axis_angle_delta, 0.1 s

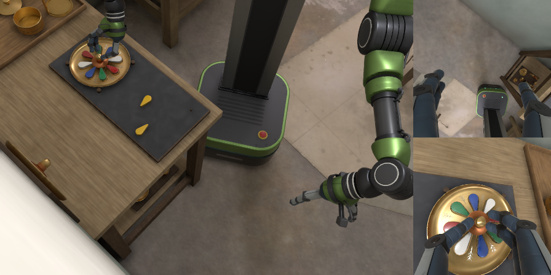R 263 -559 91, 38 -46 -80, -41 -86 30, 22, tips 0 -23 146, 12 19 147, -12 13 145. L 713 217 292, 9 0 -100, 0 -100 0, 126, tips 0 75 145, 12 -74 147, -12 -74 147. Base. Camera 1035 -88 1264, -42 -2 -91, -21 98 7

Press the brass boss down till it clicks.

right position: -1.3 1.2 3.9; rotation: -0.84 -0.54 -0.06 0.1; gripper: 4.2; thumb: 0.0 -0.8 -0.1; index: 0.0 0.9 0.0; middle: 0.0 1.5 0.1
left position: -0.1 0.2 0.0; rotation: -0.96 0.29 0.03 0.1
base: 0.0 0.0 0.0
